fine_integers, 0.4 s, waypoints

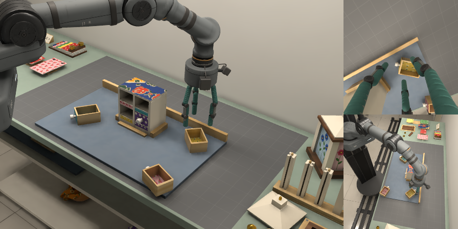R 680 190 90, 0 -1 -100, 82 -57 1, 76. Base. Camera 307 -931 864, 21 81 -54, 97 -22 5
67980,18998,9014,27783,14470,-89,7626,0,0,0

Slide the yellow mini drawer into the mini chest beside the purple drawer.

67310,19157,4100,27062,15442,-100,7628,-10,3,-2
